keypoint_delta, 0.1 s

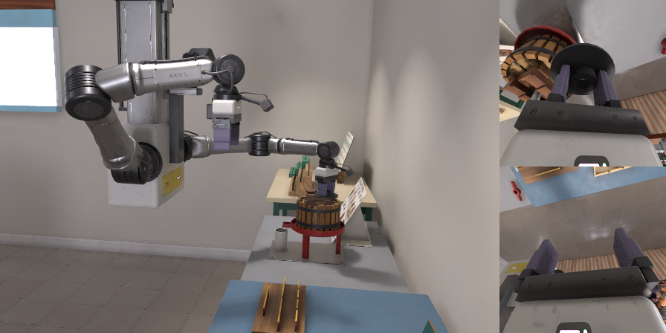R -53 133 1077, 0 100 0, -16 0 -99, 94. L 327 421 1803, 0 100 0, -72 0 -69, 41. Base. Camera 749, 0 18 98, 100 -2 0

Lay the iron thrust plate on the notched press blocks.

R500500500 L499462548497500522502500480 B500500500
